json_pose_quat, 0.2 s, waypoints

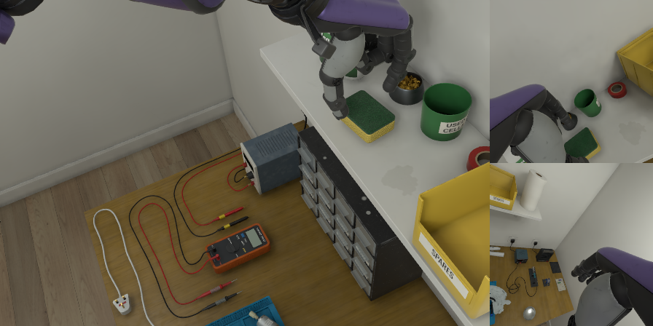R 553 103 184, 0 0 -100, 100 0 0, 168, tips 26 -19 216, 37 182 218, 7 183 219, -22 184 213, -49 181 180. L 705 890 91, 1 0 -100, -63 -77 -1, 49, tips 26 -30 218, 26 -134 220, 11 -76 130, -17 -71 116, -37 -68 104. Camera 831 221 745, -32 55 -77, 92 36 -13
{"right": {"position": [0.553, 0.103, 0.184], "rotation": [0.000, 0.707, 0.707, -0.002], "gripper": 0.168, "thumb": [0.026, -0.019, 0.216], "index": [0.037, 0.182, 0.218], "middle": [0.007, 0.183, 0.219], "ring": [-0.022, 0.184, 0.213], "little": [-0.049, 0.181, 0.180]}, "left": {"position": [0.705, 0.890, 0.091], "rotation": [0.002, -0.942, 0.336, -0.007], "gripper": 0.049, "thumb": [0.026, -0.030, 0.218], "index": [0.026, -0.134, 0.220], "middle": [0.011, -0.076, 0.130], "ring": [-0.017, -0.071, 0.116], "little": [-0.037, -0.068, 0.104]}}

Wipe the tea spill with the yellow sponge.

{"right": {"position": [0.552, 0.103, 0.184], "rotation": [0.001, 0.707, 0.707, 0.000]}, "left": {"position": [0.680, 0.866, 0.120], "rotation": [0.002, -0.942, 0.336, -0.003], "ring": [-0.017, -0.071, 0.115]}}
